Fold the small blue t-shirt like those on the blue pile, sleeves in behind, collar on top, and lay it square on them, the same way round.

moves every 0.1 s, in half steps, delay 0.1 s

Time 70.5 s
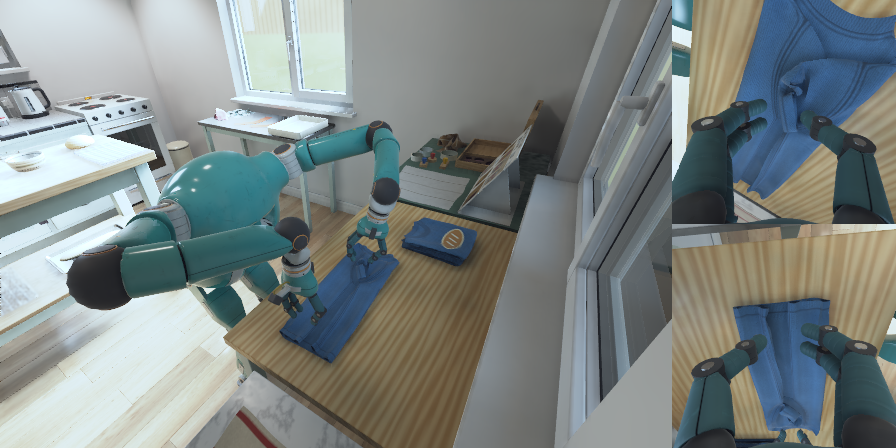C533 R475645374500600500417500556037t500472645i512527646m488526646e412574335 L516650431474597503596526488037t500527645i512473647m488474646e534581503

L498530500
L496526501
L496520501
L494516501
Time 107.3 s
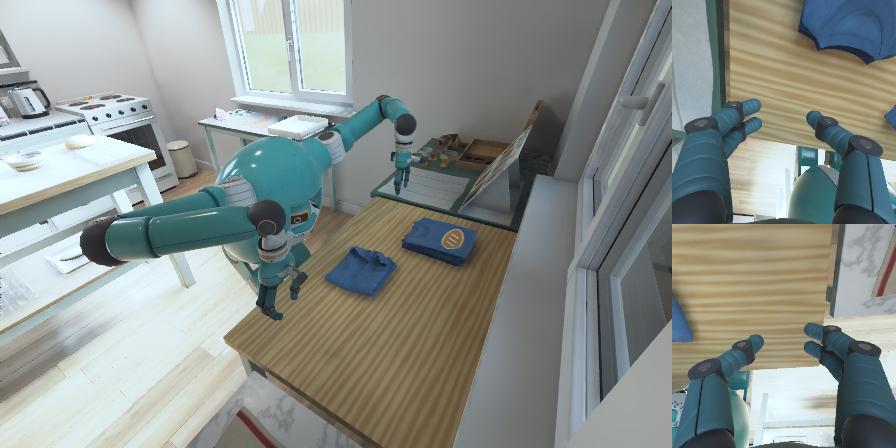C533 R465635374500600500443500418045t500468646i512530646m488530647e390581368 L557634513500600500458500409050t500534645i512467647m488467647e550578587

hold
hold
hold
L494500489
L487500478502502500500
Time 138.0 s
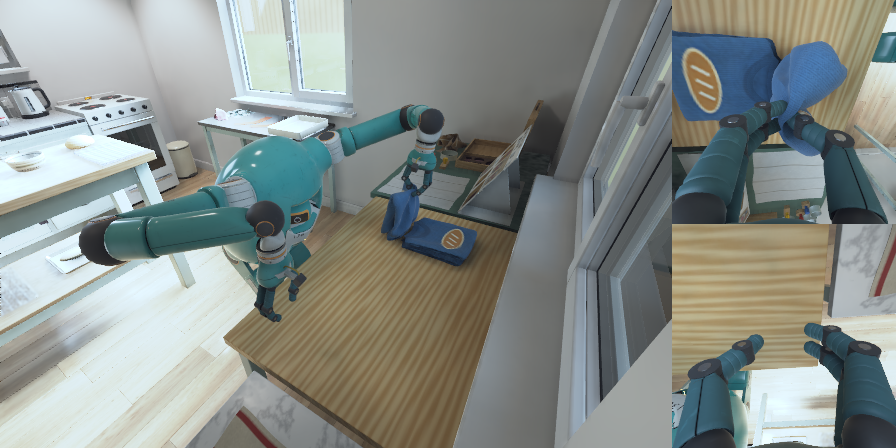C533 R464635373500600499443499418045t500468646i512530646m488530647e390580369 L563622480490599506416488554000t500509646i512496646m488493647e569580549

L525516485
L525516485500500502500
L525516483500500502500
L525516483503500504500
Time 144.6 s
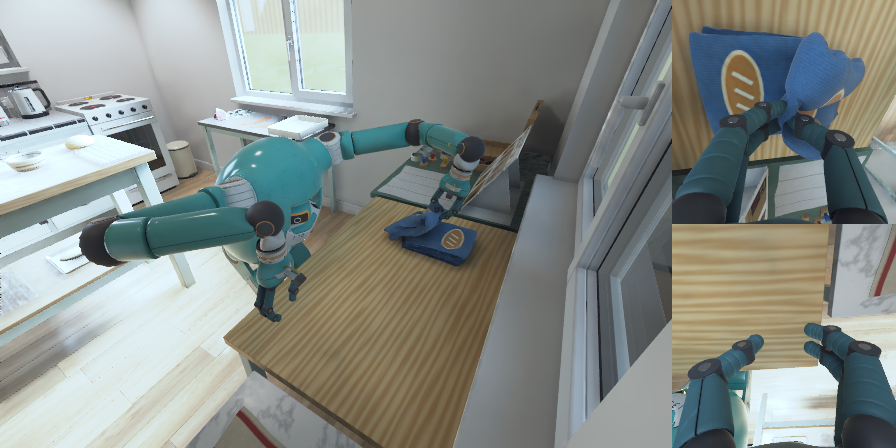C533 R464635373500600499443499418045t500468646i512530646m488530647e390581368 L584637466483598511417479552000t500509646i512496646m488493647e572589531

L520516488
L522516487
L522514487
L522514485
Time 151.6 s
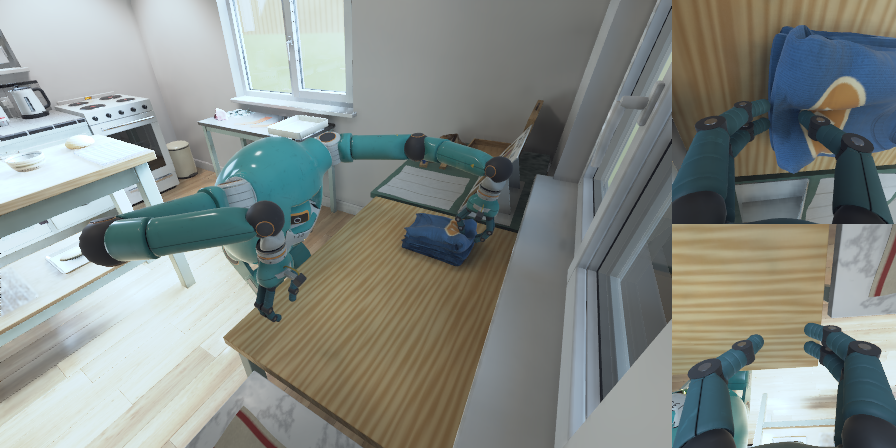C533 R464635373500600499443499418045t500468646i512530646m488530647e390581368 L605648454490599506416488553038t500529645i512473647m488473646e569595512

L505500497497500496500t500499500
L505500497497500495500
L505500497497500495500t500499500
L504500497497500495500
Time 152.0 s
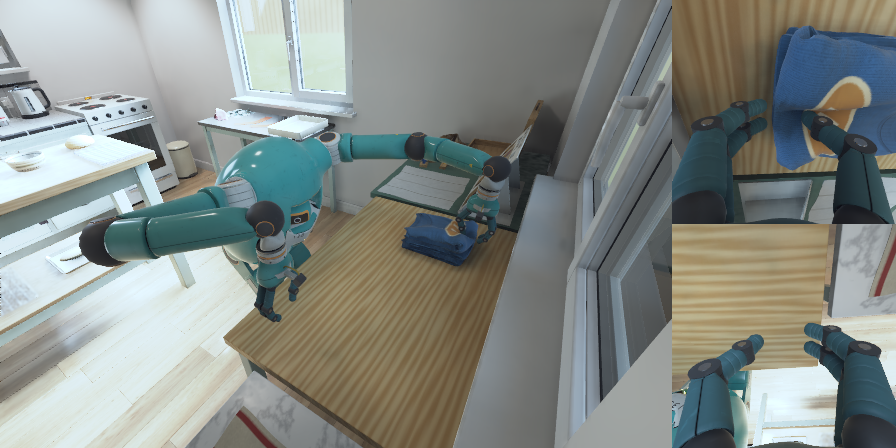C533 R464635373500600499443499418045t500468646i512530646m488530647e390581368 L606648453494600504416493553037t500528645i512474647m488474646e570595513

L504500497497500495500
L505498497495500495500
L505490495494500493500
L505480495494500491500
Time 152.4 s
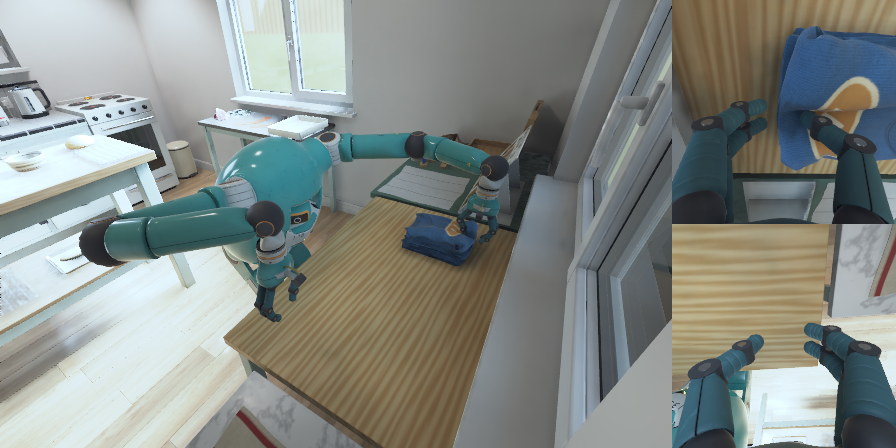C533 R464635373500600499443499418045t500468646i512530646m488530647e390581368 L607648452497600501416497554037t500527645i512474647m488474646e570595514

L504474497492500489500
L502474500492500489500
L500472502492500489500
L499470504494500489500
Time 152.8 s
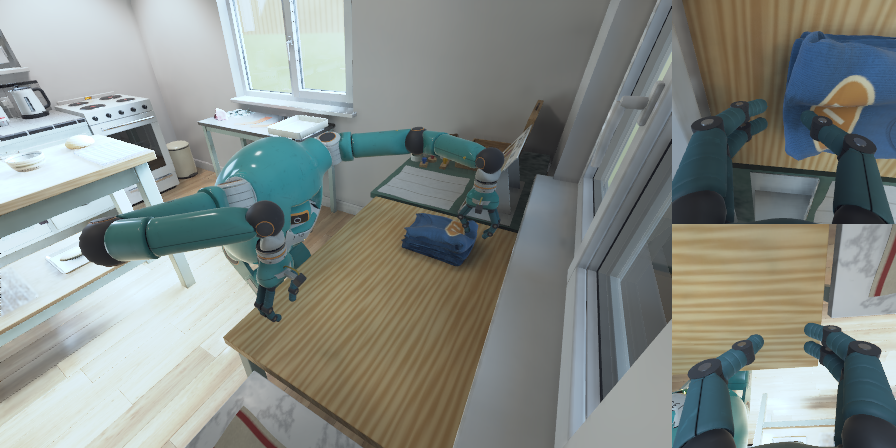C533 R464635373500600499443499418045t500468646i512530646m488530647e390581368 L608643451505600496416507553037t500527645i512474647m488474646e571592519

L498466509494500489500
L496464509492500489500
L494462511492500489500
L493464514494500491500e499478533
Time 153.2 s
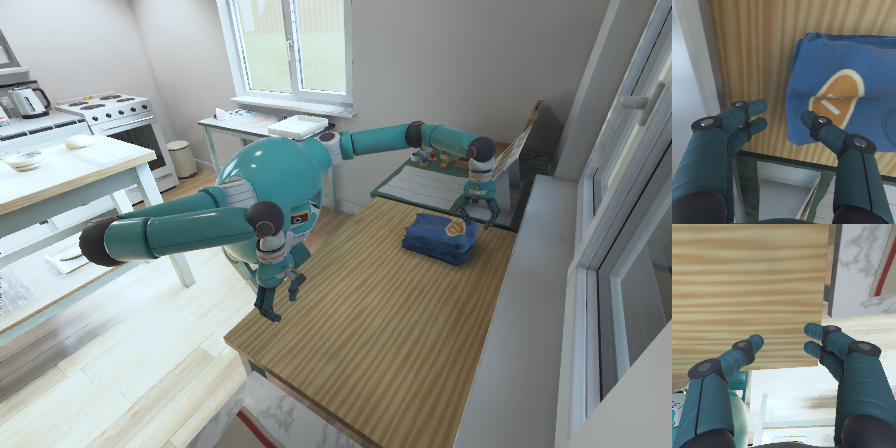C533 R464635373500600499443499418045t500468646i512530646m488530647e390581368 L608635453514599490417517553037t500527645i512474647m488474646e572589526

L496478509497500495500e498484521
L498492502e498490509
L500500500e500498500
hold
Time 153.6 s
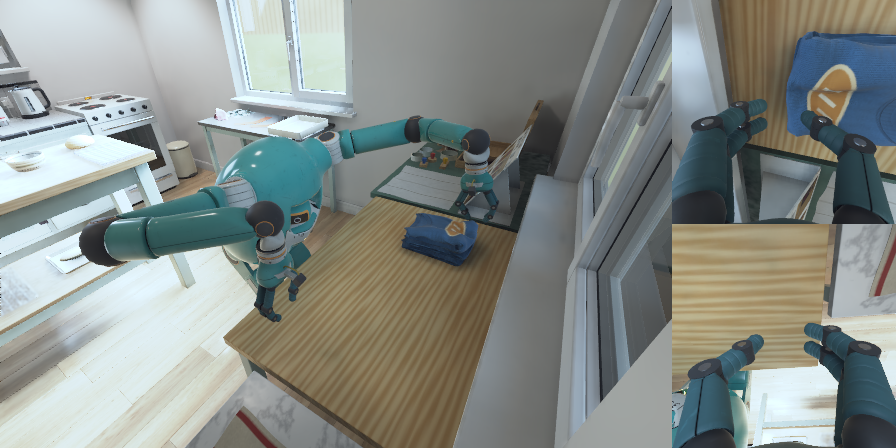C533 R464635373500600499443499418045t500468646i512530646m488530647e390581368 L607631454517598488417521552037t500527645i512474647m488474646e571586530

hold
hold
hold
L498500500500496500500t500506500i500494500m500494500
L496500501498490502500
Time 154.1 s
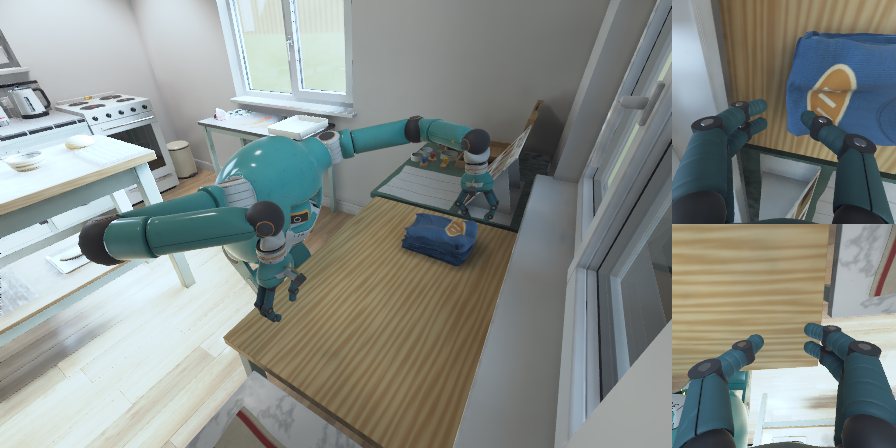C533 R464635373500600499443499418045t500468646i512530646m488530647e390580369 L607631455517598488417521552037t500527645i512474647m488474646e571586530

L493500504499482504500i500495500m500495500
L491502504499476504500
L489502504499472506500
L487502505499468506500
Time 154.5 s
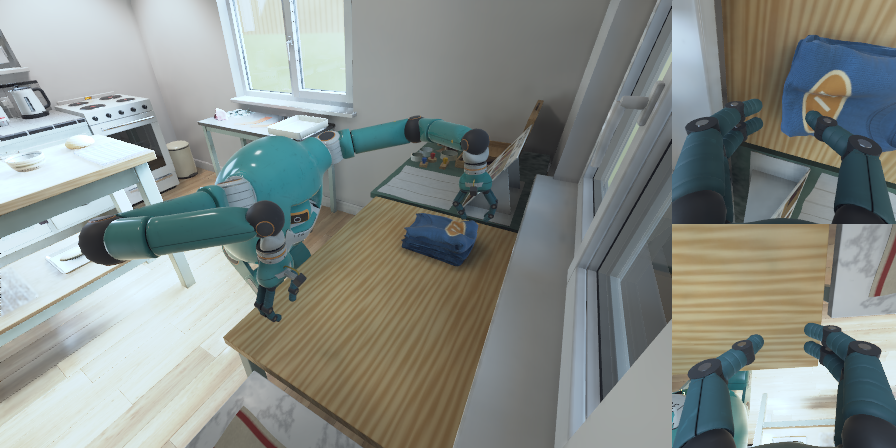C533 R464635373500600499443499418045t500468646i512530646m488530647e390580369 L605632455516598489411519542048t500533645i512468647m488468646e571586531

L487504505499466506500
L487506505499466506500
L487506505497466507500
L487506505497468507500
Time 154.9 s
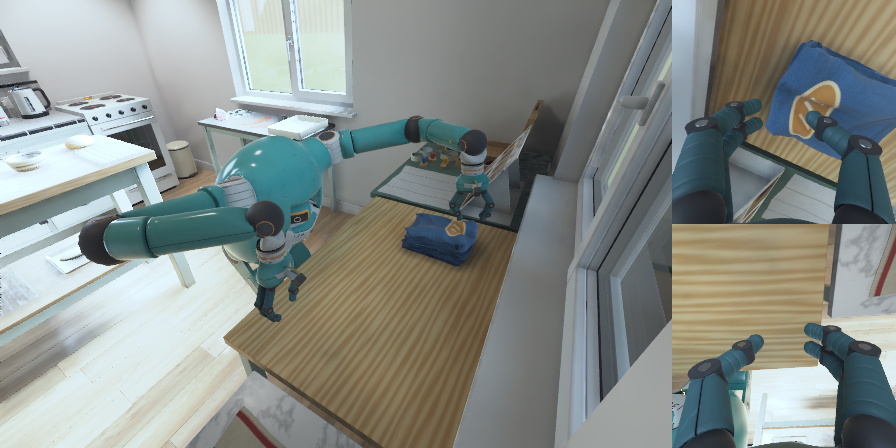C533 R464635373500600499443499418045t500468646i512530646m488530647e390580369 L603632456514599492403515518048t500533645i512468647m488468646e571586530

L489506504499468506500
L491506504500468508500
L491508504500466508500
L491508504499466506500
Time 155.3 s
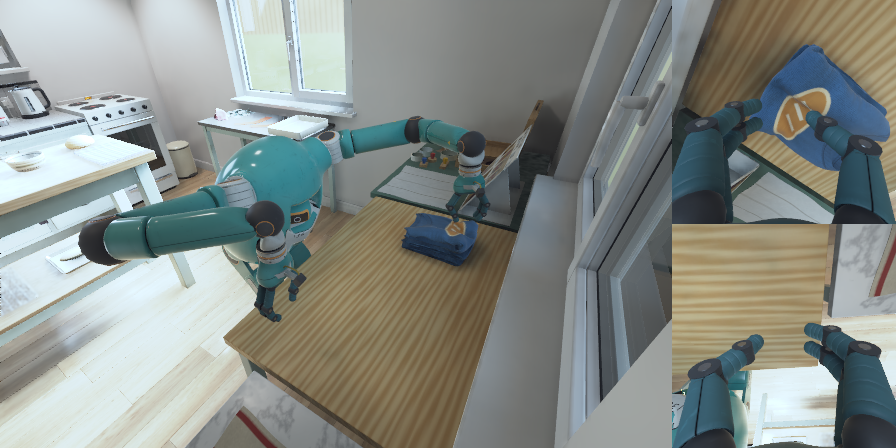C533 R464635373500600499443499418045t500468646i512530646m488530647e390580369 L600634457510599494401510494048t500533645i512468647m488468646e571586531

L490508502499468504500
L490508502499468504500
L490510502499466506500
L493510504501466506500
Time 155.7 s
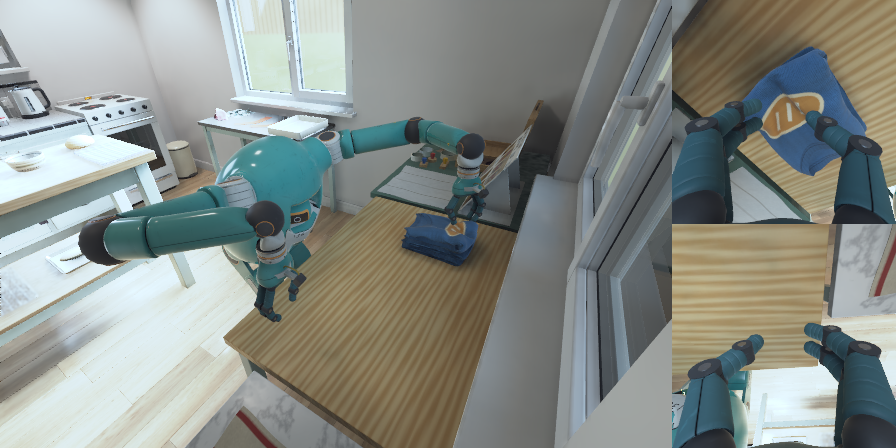C533 R464635373500600499443499418045t500468646i512530646m488530647e390580369 L598636458507600496406505466048t500533645i512468647m488468646e572587531

L493512504501466504500
L492512502501466504500
L492514502501466504500
Re500500502 L492514502501468504500e500498498
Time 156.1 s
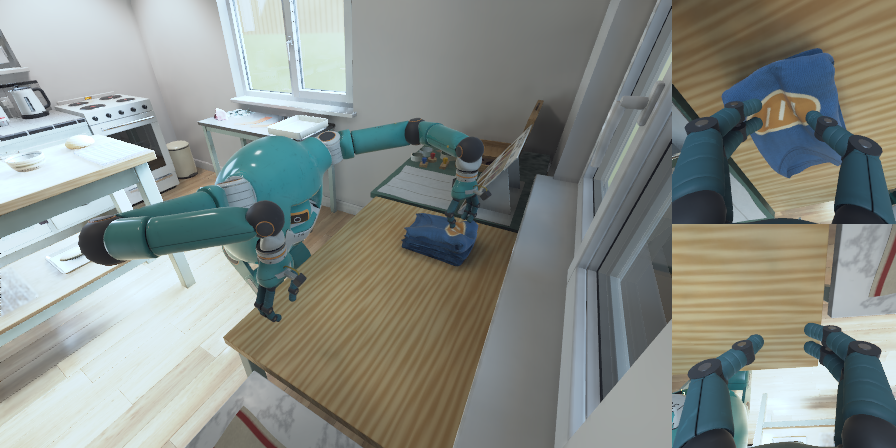C533 R464635373500600499443499418045t500468646i512530646m488530647e390580369 L596638459505600497416502446048t500533645i512468647m488468646e572588531

L492516502501468504500
L494514501501466504500
L494514501501470504500
L496514501501474504500
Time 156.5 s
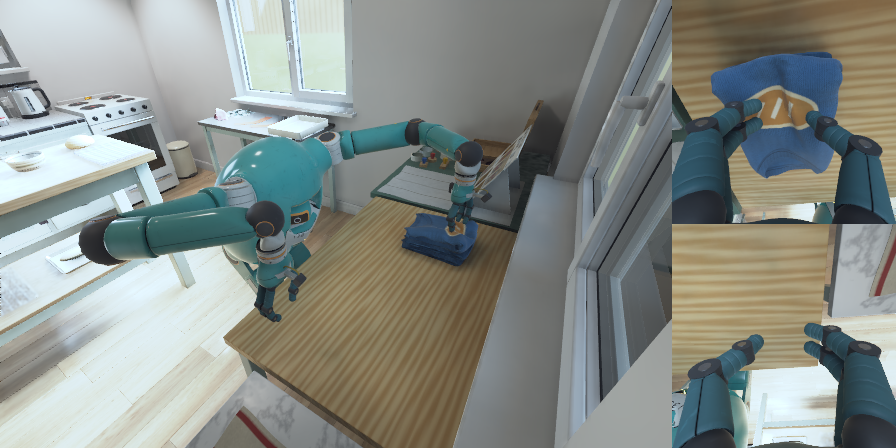C533 R464635373500600499443499418045t500468646i512530646m488530647e390580369 L594642459502600499434500425048t500533645i512468647m488468646e572589531

L498512500501480504500
L498508500500486502500
hold
L500500500500498500500
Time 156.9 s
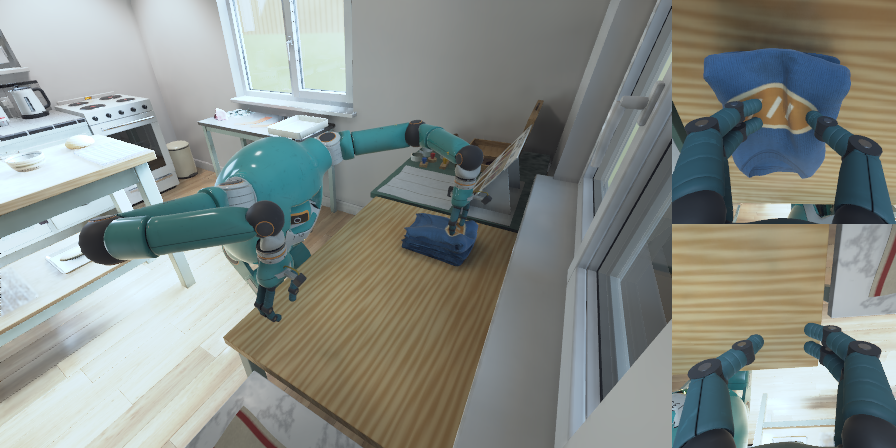C533 R464635373500600499443499418045t500468646i512530646m488530647e390580369 L594644459500600499445499417048t500533645i512468647m488468646e572590530

hold
L500500500
hold
L500504500
L500510500
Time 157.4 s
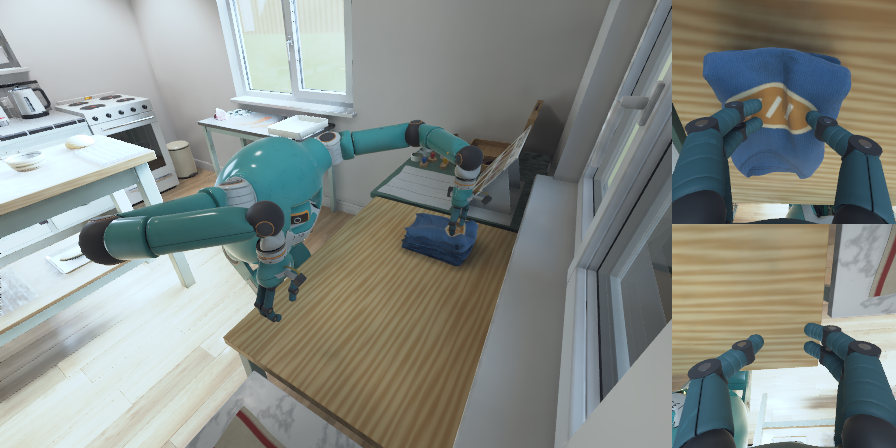C533 R464635373500600499443499418045t500468646i512530646m488530647e390580369 L594644459500600499445499416048t500533645i512468647m488468646e572590530

L500512500
L500512500
L500512500
L500512500
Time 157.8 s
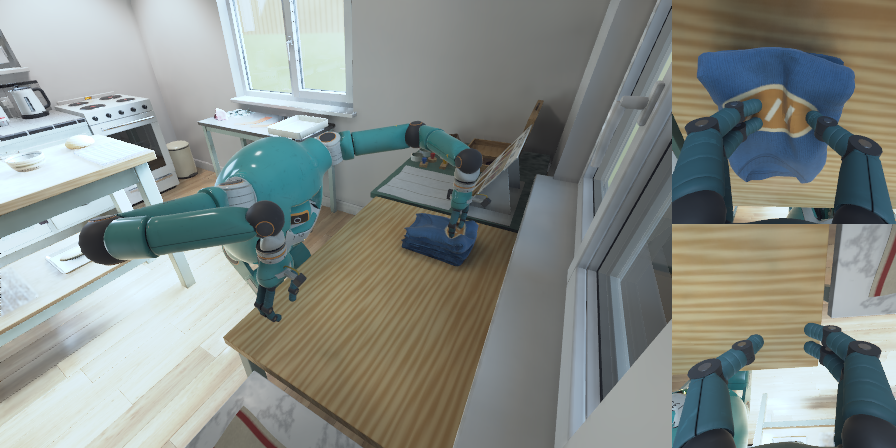C533 R464635373500600499443499418045t500468646i512530646m488530647e390580369 L594646459500600500445499416048t500533645i512468647m488468646e572591530

L500512500
L500512500
L500512500
L500512500
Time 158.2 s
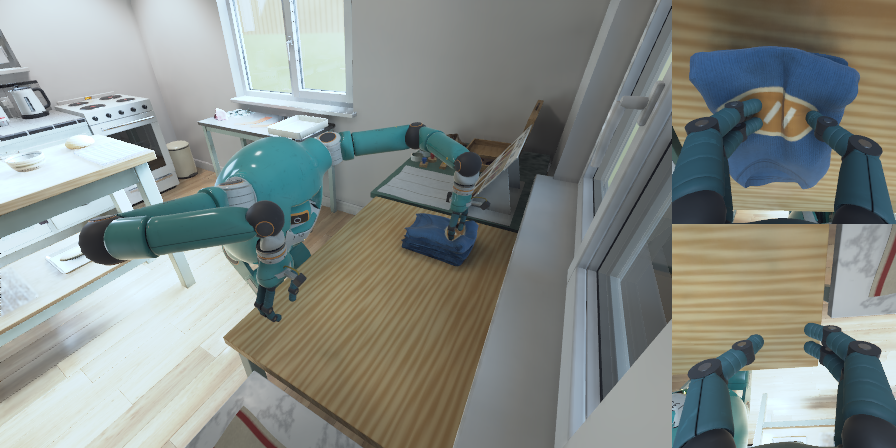C533 R464635373500600499443499418045t500468646i512530646m488530647e390580369 L594649459500600499445499417048t500533645i512468647m488468646e572592531

L500512500
L500512500
L500500500
hold
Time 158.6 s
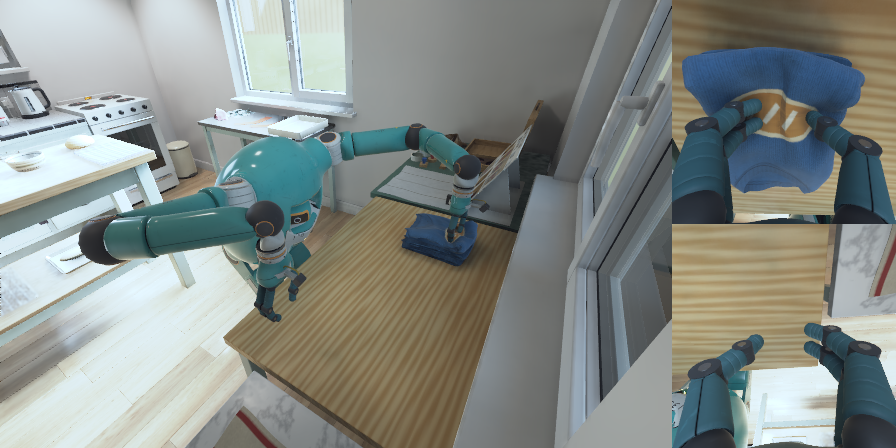C533 R464635373500600499443499418045t500468646i512530646m488530647e390580369 L594651459500600499445500416048t500533645i512468647m488468646e572593531

hold
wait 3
L500500498t500503500i500497500m500497500
L497500496t500508500i500492500m500492500
L497500496t500509500i500491500m500491500
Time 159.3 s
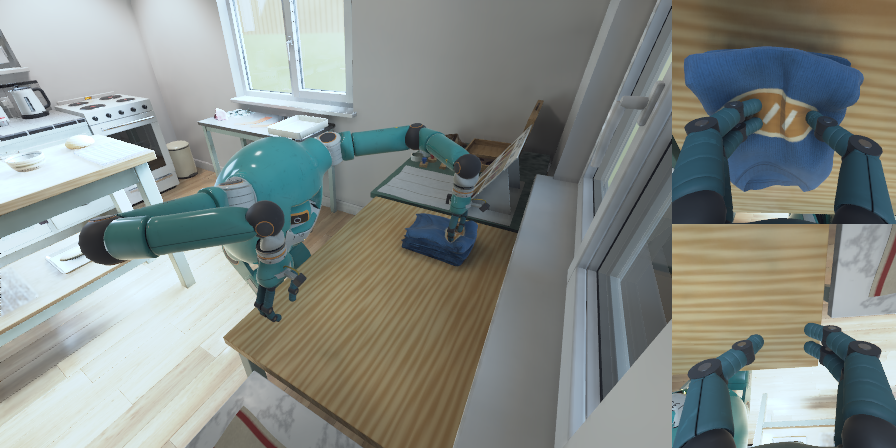C533 R464635373500600499443499418045t500468646i512530646m488530647e390580369 L594650459500600499445500416051t500534645i512467646m488467646e572593530

L497500496t500508500i500492500m500491500
Lt500506500i500494500
L500502498
L500502498t500500501i500499500m500499500
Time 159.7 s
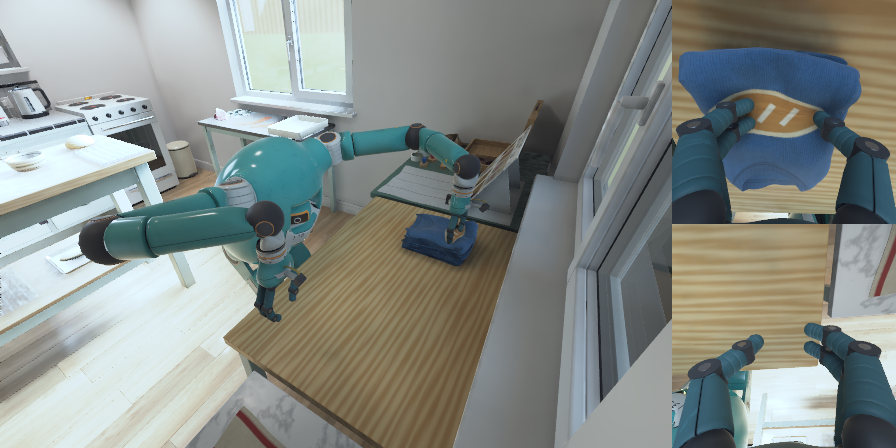C533 R464635373500600499443499418045t500468646i512530646m488530647e390580369 L593650458500600499445500417066t500542645i512459646m488459646e572593530

Lt500491500i500507500m500506500
Lt500482498i500514499m500514499
Lt500476494i500519497m500519497
Lt500483496i500515498m500515498
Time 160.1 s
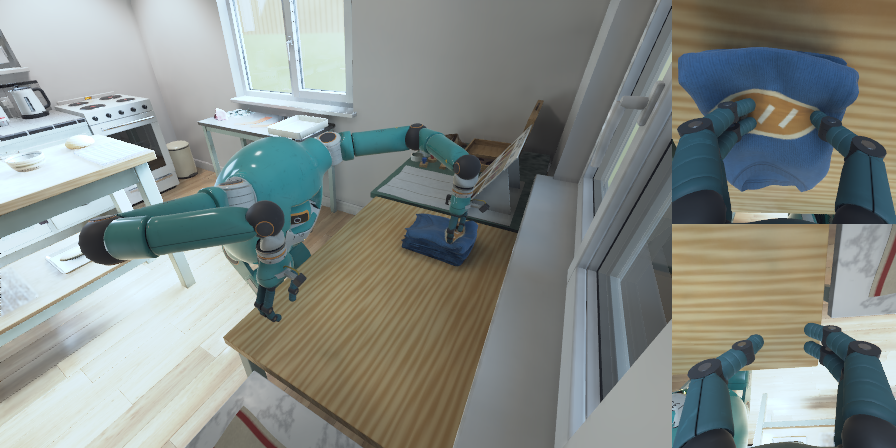C533 R464635373500600499443499418045t500468646i512530646m488530647e390580369 L593650458500600500445500416048t500531645i512467646m488466646e572593530

Lt500492499i500509499m500509499
Lt500499502m500504501
Lt500502502i500501501m500501501
L500494500t500502502m500500501
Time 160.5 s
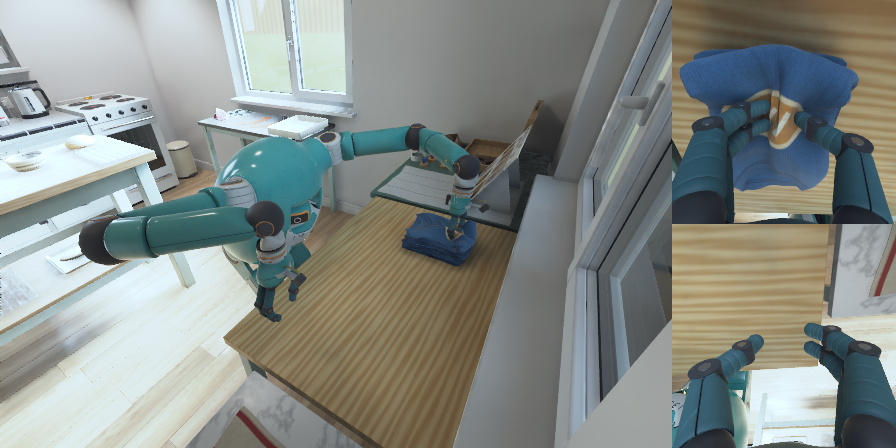C533 R464635373500600499443499418045t500468646i512530646m488530647e390580369 L593650458500600499445500417025t500520643i512478645m488478645e572593530

L500488500t500502501i500500501m500500501
L500480500t500502501
L500472500502500500500
L498464500
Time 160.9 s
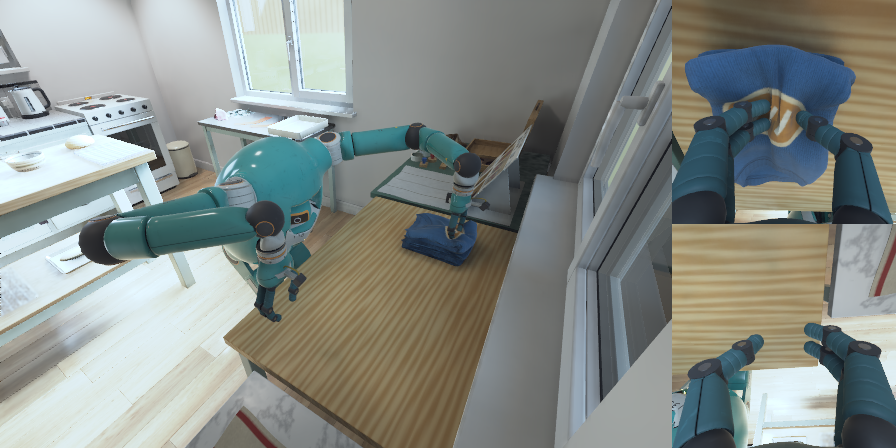C533 R464635373500600499443499418045t500468646i512530646m488530647e390580369 L593648458500600500445500417028t500522644i512477646m488477646e572592530

L496462503500500498500t500504501i500497501m500497501
L497460505497500496500t500513501i500488501m500489501
L497464505497500496500t500517501i500484501m500484501
L498480502m500487500
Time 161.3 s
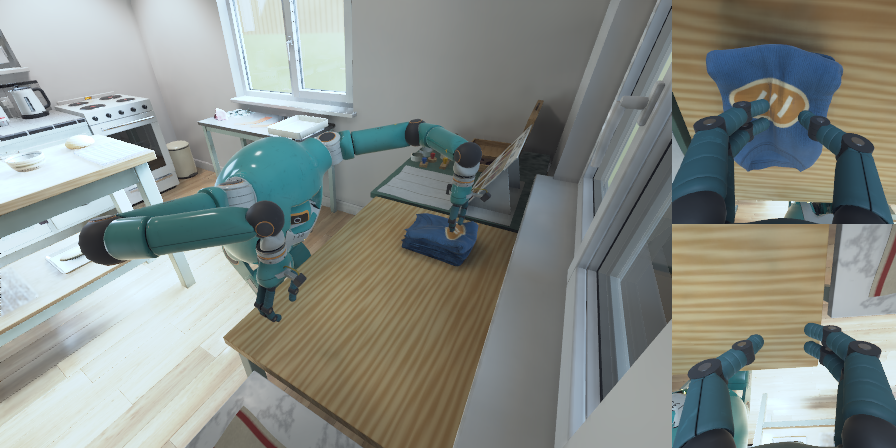C533 R464635373500600499443499418045t500468646i512530646m488530647e390580369 L592640459501600499445500417036t500527645i512474646m488474647e572588530

hold
hold
hold
hold
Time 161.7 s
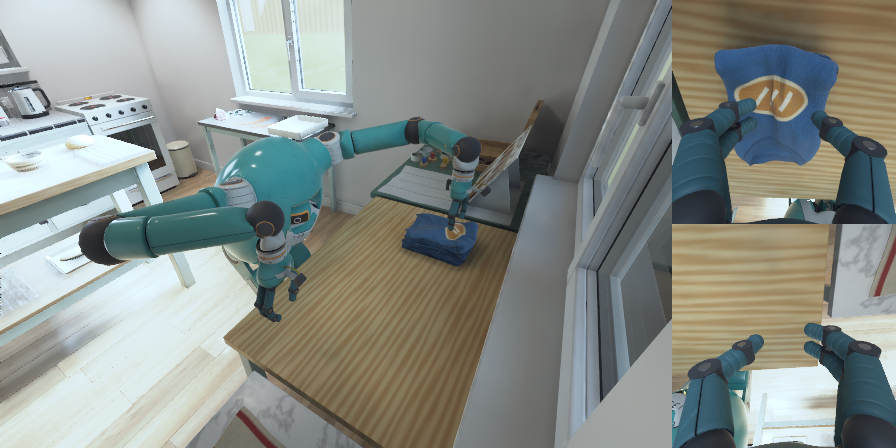C533 R464635373500600499443499418045t500468646i512530646m488530647e390580369 L592637459502600499445500417061t500540646i512462647m488462647e572587531

L503502504505500497500
L507502507509500494500
L507504507511500494500
L507506507511500494500
